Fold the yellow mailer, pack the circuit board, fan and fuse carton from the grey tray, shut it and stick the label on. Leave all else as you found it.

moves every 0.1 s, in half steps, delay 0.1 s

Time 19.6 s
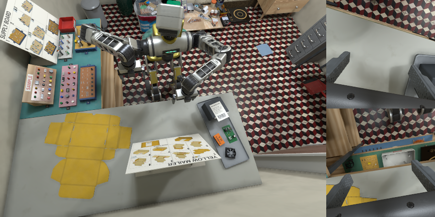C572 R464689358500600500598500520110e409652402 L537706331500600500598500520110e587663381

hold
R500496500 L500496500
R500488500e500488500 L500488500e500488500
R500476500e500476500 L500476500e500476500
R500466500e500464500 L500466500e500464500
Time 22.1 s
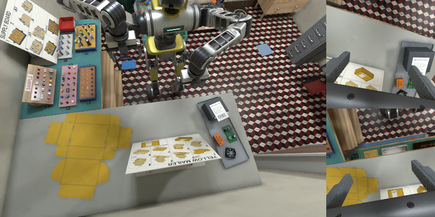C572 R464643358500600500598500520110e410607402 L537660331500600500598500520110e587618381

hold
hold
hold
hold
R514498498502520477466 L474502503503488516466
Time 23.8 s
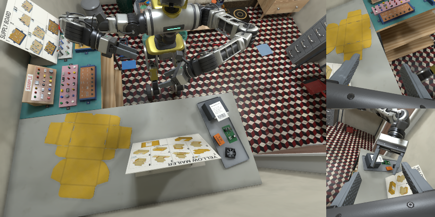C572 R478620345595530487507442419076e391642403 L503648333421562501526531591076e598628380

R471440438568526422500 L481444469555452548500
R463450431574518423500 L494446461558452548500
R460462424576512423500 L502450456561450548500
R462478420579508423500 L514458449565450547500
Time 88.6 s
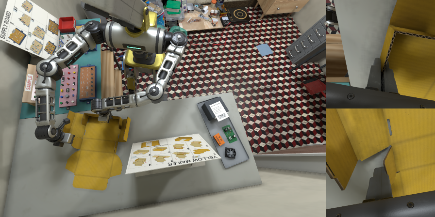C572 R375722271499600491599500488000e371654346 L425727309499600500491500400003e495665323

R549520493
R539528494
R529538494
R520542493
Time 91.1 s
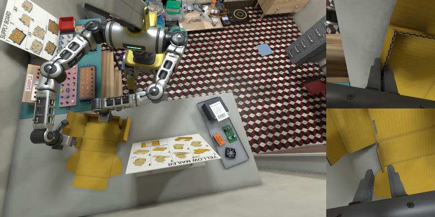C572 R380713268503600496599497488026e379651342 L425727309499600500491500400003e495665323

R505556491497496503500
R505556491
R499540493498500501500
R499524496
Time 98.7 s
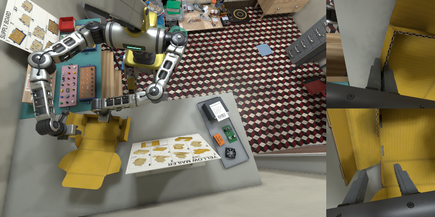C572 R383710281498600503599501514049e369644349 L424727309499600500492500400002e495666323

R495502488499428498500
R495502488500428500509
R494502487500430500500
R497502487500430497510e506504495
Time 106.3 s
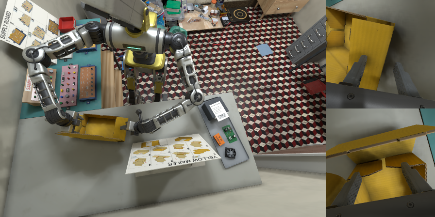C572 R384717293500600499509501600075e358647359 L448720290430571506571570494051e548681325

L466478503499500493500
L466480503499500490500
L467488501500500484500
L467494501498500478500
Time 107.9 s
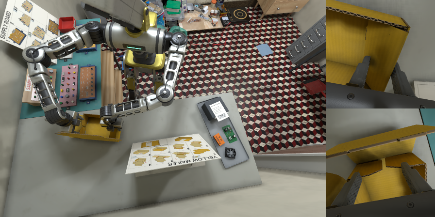C572 R384717293500600499509501600075e358647359 L435722289495598480600503491039e508662319

L510520484465498498500
L514516483467500501495
L513514484470500504500e515496496
L513512484474498503495
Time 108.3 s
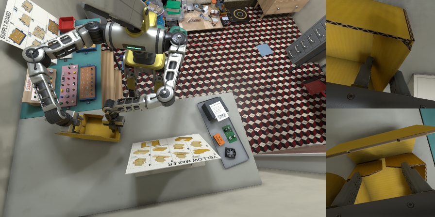C572 R384717293500600499509501600075e358647359 L437725286496590456600500491030e509661318

L511512488484498500500
L511512491495498497495
L509514492
L506514492500498497495
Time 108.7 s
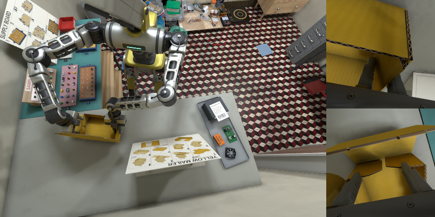C572 R384717293500600499509501600075e358647359 L438727285494585447600501491021e510661318

L506514495
L503514495502500499495
L503514495
L502514496502500499495
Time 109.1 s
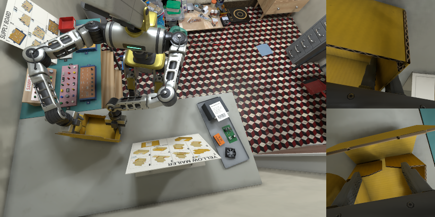C572 R384717293500600499509501600075e358647359 L438727285495585447600501491015e510661318

hold
L499514496502498499496
hold
L499512496
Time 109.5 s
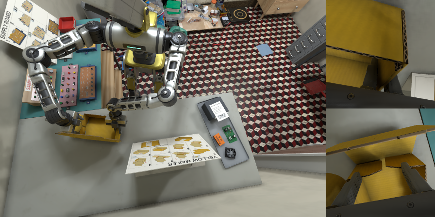C572 R384717293500600499509501600075e358647359 L439728285495585447600500491012e510662318

hold
L499516496
L499528496
L497538497
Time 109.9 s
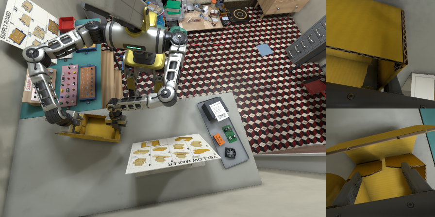C572 R384717293500600499509501600074e358647359 L439728285495585447600500491011e511662318

L497538497
L497534500
L497536500
L497540500
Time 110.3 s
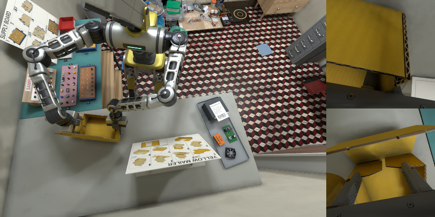C572 R384717293500600499509501600075e358647359 L439730284495585447600500492011e510663318

L497542500
L497544497
hold
hold
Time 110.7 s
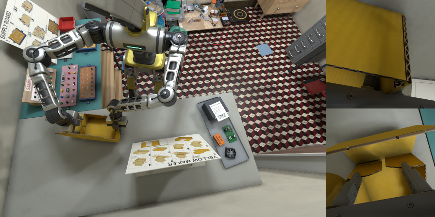C572 R384717293500600499509501600074e358647359 L439731285495586448600500492011e510664318

L497540497
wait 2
R498474507 L498532494497502500500
R497434513502504499496 L498522491497504500500
R496432511499526498500 L498514488
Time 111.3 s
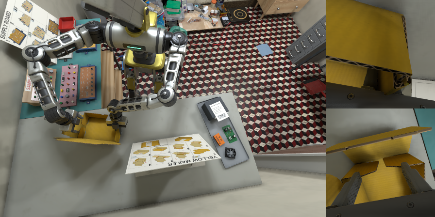C572 R384713295500600500509500600075e358646359 L439731285495586449600500491011e510664318

R493458514500550500495 L501506489494502500500
R492472515500560500500e493480514 L502506490494502500497
R490474516502562499495 L502506493
R492474515502564499500
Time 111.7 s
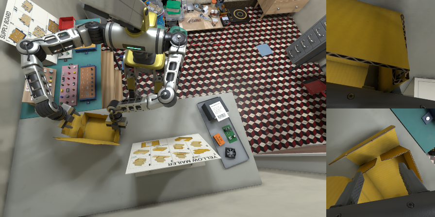C572 R382703298500600500544500590060e355641364 L438731284494586449599500489009e511664318

R489478515502564499500
R480486507504562492500
R467494499507560484496
R460498492509558477500e494506508
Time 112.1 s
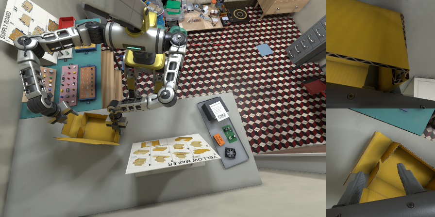C572 R379699300505600501580496560056e353640367 L438731284494586449599500489009e511664318

R461498491509556477500
R460498489508558478500
R458498491508558478496
R458498491506556476500
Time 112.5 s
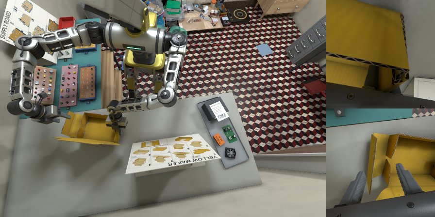C572 R370698298523597501595478520052e352642369 L438731284494586449599500489009e511664318

R460504489507552474500
R456528495505532459500
R456546500499510449500
R470536502495502465500
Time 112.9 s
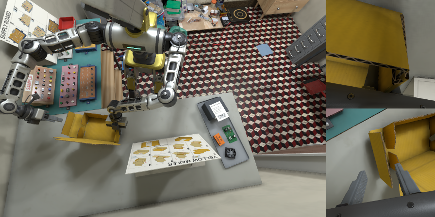C572 R361701297547588496588453490052e350647370 L438731284494586449599500489009e511664318

R492514499
R502502499499500498500
hold
hold
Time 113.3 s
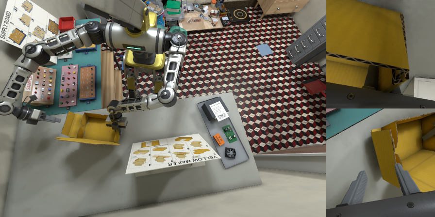C572 R359704298556582494582443491052e350652369 L438731284494586449599500489009e511664318

hold
hold
R500500500
hold
R500500500
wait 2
L502502499498500501500e502494499
Re502490499 L498498501500500500511
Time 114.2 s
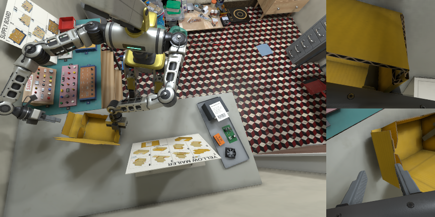C572 R359704298556583494582444491052e350652369 L438731284494586449599500489009e511664318

L497492503
L500492503
L500496500
R500500500
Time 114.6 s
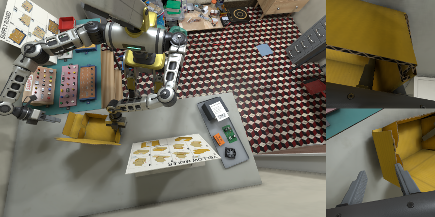C572 R359704298556583494582444491052e350651369 L438730284494586449599500489020e510662318

hold
hold
R522478498503500526500
R540458495506498547503
R547464497499480545500 L501498502
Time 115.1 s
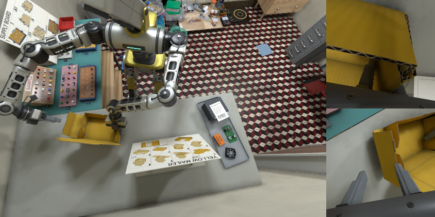C572 R360703297550586495586450490052e350649370 L438729284494586449599500489020e510662318

R541488502496462532504
R536502506494450524500
R538504508492446522505
R539504506492446522500
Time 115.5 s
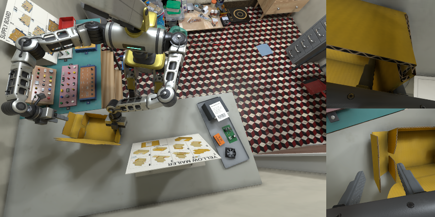C572 R369698298525597500596475514059e351642369 L438729284494586449599500489020e510662318

R538504505494446521504e511484488
R535504505494446521500e511484488
R535504505493446519505e509488489
R531510500493446514500e510496487
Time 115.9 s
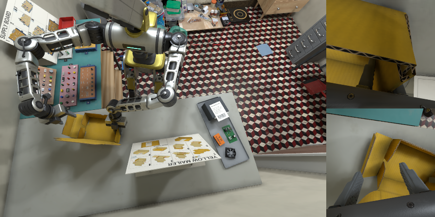C572 R377699299508600502585492552068e353640367 L438729284494586449599500489020e510662318

R523518496496444508506e508502488
R515524493498442504500
R509528492498442501506
R508528491500442500500
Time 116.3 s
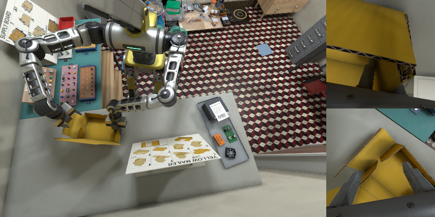C572 R383702298500600500556500583079e355640365 L438729284494586449599500489020e510662318

R508530488500444500500
R507542486500454500500
R503552485500466500500e512518480
R501536489500482500500
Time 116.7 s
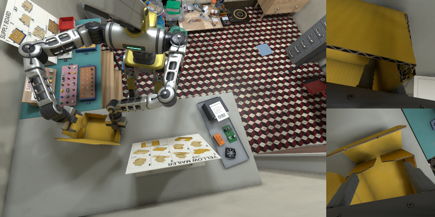C572 R384710296500600500519500598085e356644361 L438729284494586449599500489020e510662318

R502512496500494500503
hold
hold
hold
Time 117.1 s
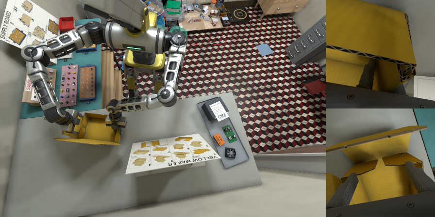C572 R385714294500600500511500599088e358645360 L438729284494586449599500489020e510662318

hold
hold
hold
R498500501
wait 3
R500508500500502500500
R500518500500502500493
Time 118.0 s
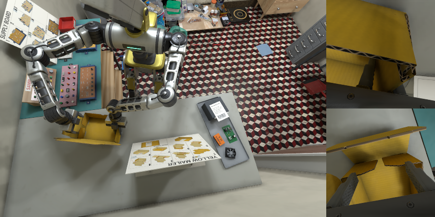C572 R385714295500600500511500599088e357645360 L438729284494586449599500489020e510662318

R500518500
R500514500500500500493
R498516501
R498518501500500500494
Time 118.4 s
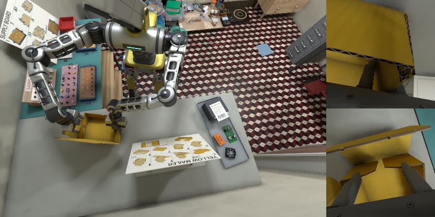C572 R385716294500600500512500599075e358646360 L438729284494586449599500489020e510662318

R498520501
hold
R500520503
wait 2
R497522503503500500492
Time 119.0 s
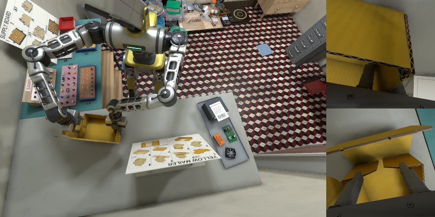C572 R385717294500600499512501599068e357647360 L438729284494586449599500489020e510662318

hold
hold
R498520501
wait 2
L502502496500500500494
